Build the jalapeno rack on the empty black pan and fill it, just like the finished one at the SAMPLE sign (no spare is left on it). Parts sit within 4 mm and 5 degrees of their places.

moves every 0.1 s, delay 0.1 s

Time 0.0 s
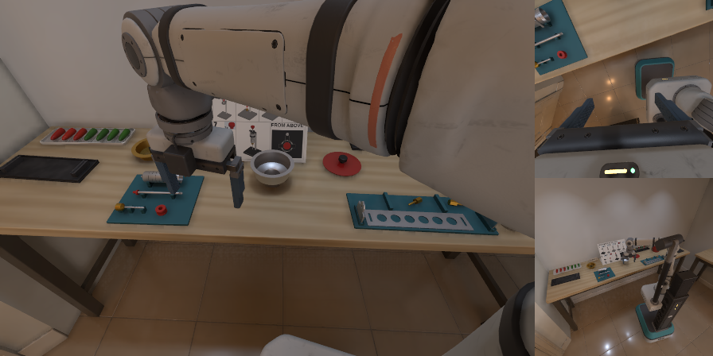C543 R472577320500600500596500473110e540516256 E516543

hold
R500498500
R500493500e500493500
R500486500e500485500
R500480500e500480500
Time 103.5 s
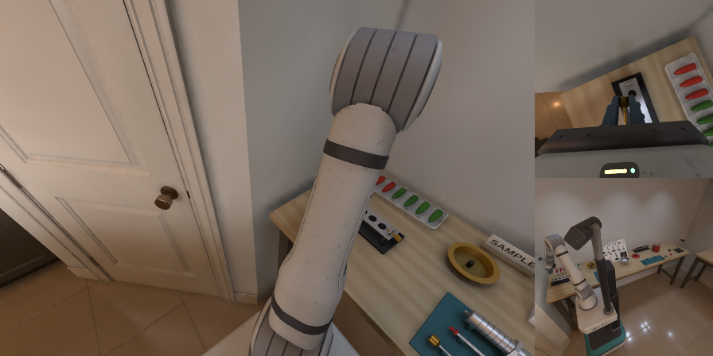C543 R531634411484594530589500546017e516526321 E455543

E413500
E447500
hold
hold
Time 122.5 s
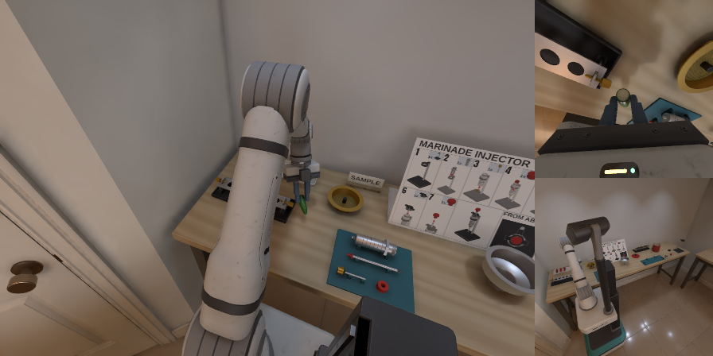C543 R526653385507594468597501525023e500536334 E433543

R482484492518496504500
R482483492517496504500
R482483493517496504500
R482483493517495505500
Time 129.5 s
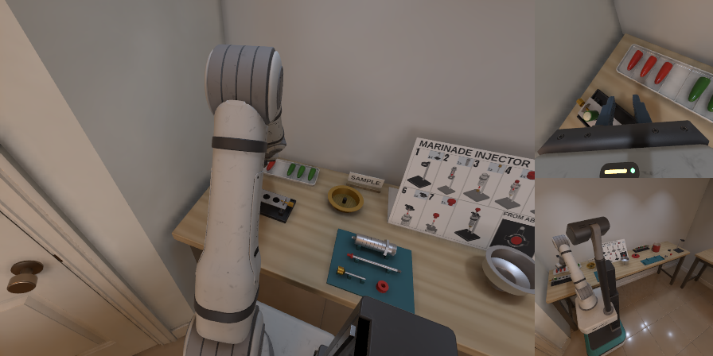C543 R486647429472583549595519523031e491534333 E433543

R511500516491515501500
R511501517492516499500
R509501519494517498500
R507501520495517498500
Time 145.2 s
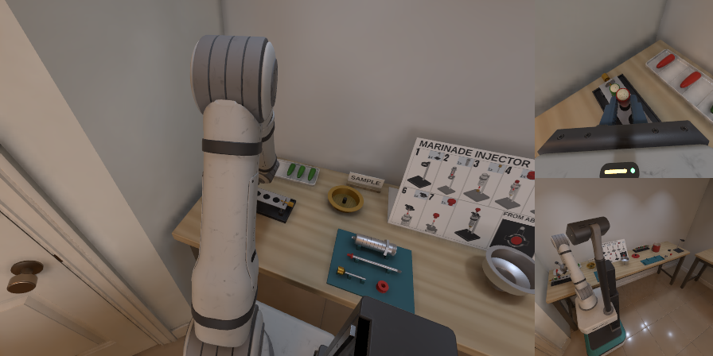C543 R472650410460571558582499557022e489530327 E433543

R500511500
R500514500
R500516500
R500515500
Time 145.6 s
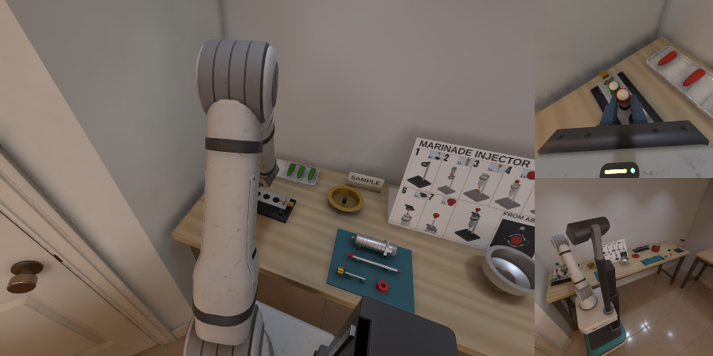C543 R472655410460571558582500557022e490533331 E433543

R500513500
R500509500
R500506500
hold
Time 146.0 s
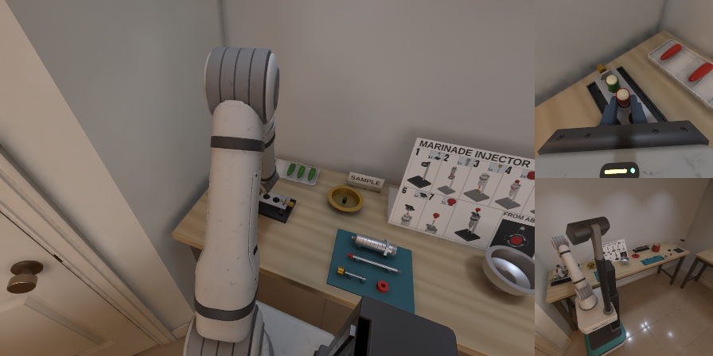C543 R472660410459571558582500558022e490535335 E433543

hold
hold
R500500500500500500509
hold
hold
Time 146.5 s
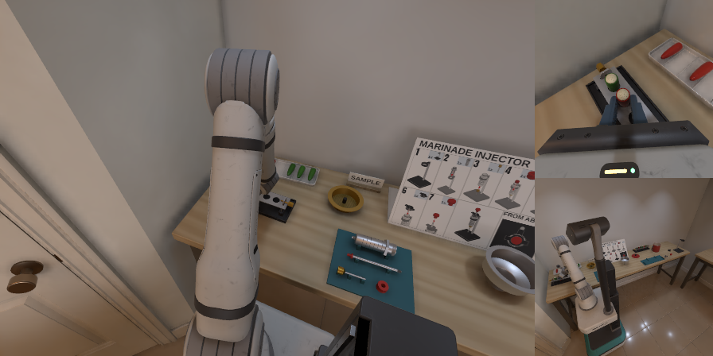C543 R472661410459570558582500558028e490535335 E433543

hold
hold
hold
hold
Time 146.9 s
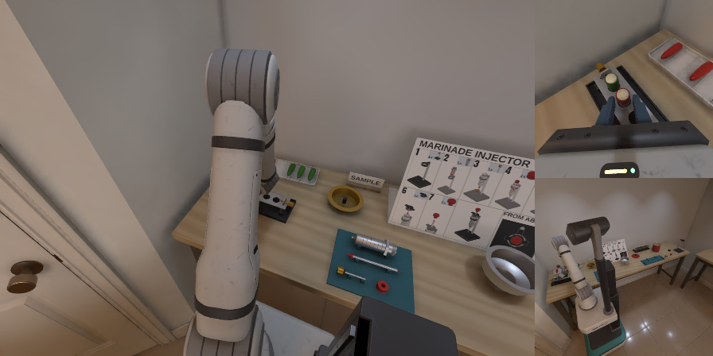C543 R472661410459570558582500557031e490535335 E433543

hold
hold
hold
hold
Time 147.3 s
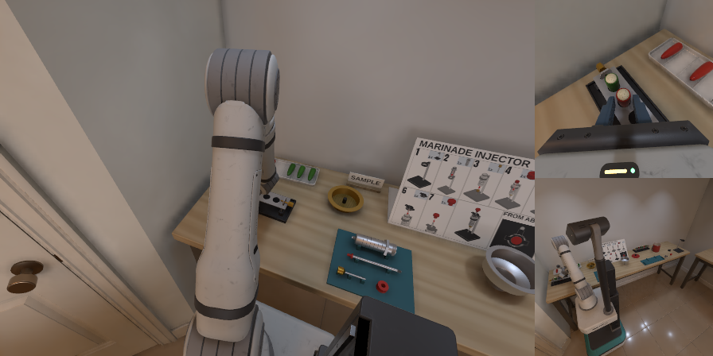C543 R472661410459570558582500557031e490535335 E433543

hold
hold
hold
hold
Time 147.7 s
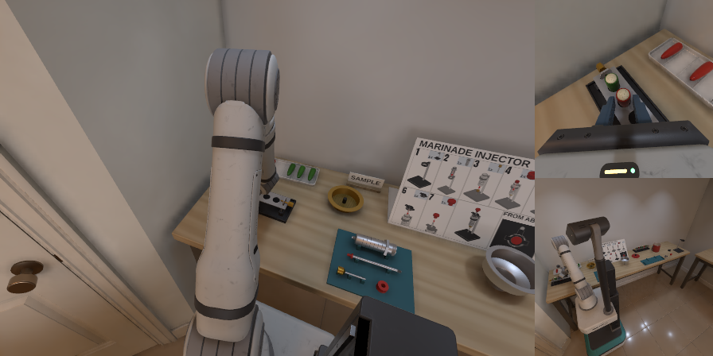C543 R472661410459570558582500557031e490535335 E433543

R500492500
R501485500
R505478500499502500500
R512475502497504500500
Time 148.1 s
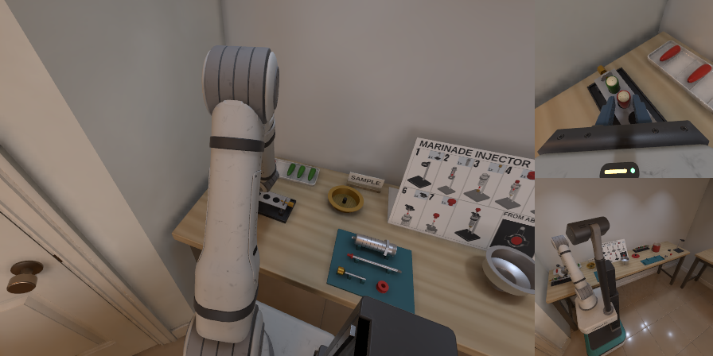C543 R472656410460571558582500557031e490532331 E433543

R524480504493508501500
R535488506490512501500
R541493508489514501500
R541494508489515501500
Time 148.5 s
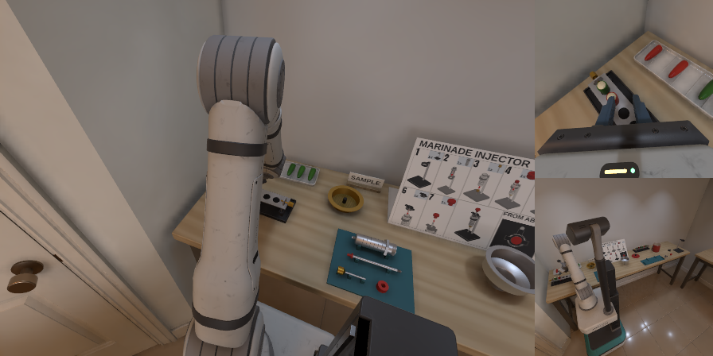C543 R484649412467577555589506545031e493529325 E433543

R538496508488515502500
R534497510488515502500
R531499513489515502500
R528500516490516501500
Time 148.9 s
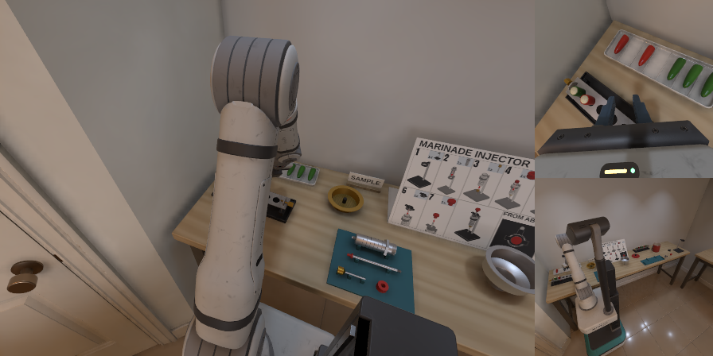C543 R500647416476585548596514523031e497530327 E433543

R527501519492517500500
R526501522493517499500
R524503524494517497500
R521506527494517496500
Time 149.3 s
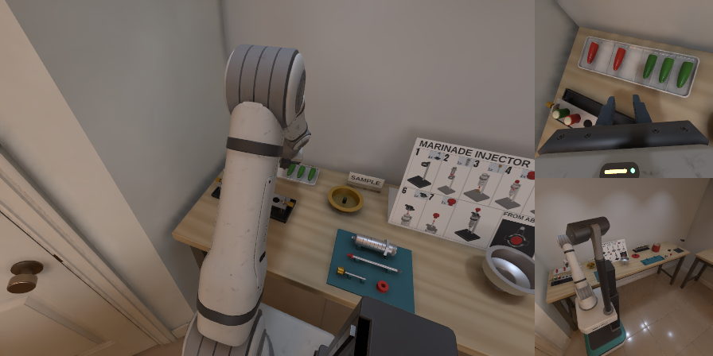C543 R512647425487590542599515497031e499535333 E433543

R518511530492516496500
R518515532489515496500
R518518533488514496500
R517519531488513497500
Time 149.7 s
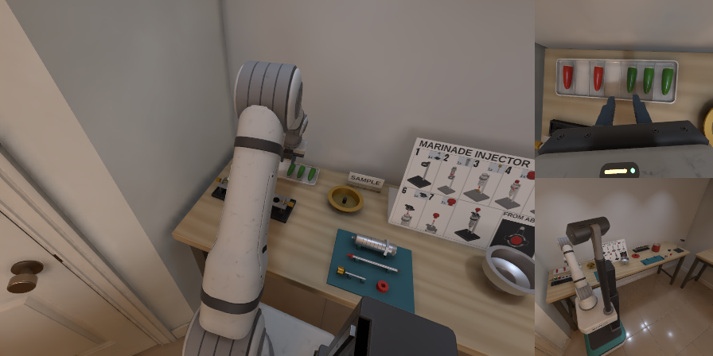C543 R520653438501595530596507473031e500547347 E433543

R512521523491510498500
R507521514495506498500
R503512506498503499500
hold
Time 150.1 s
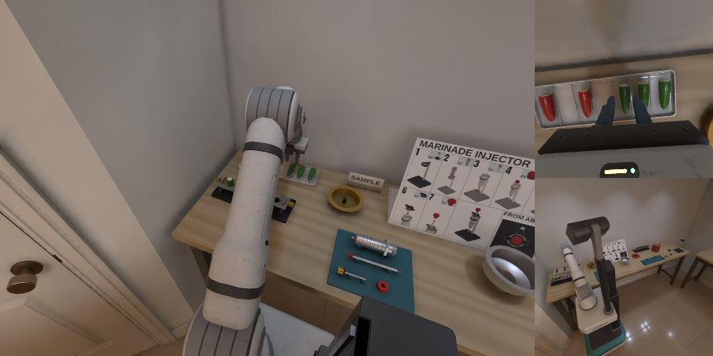C543 R524661447508598518592500461031e501559357 E433543

R500500499
hold
hold
hold
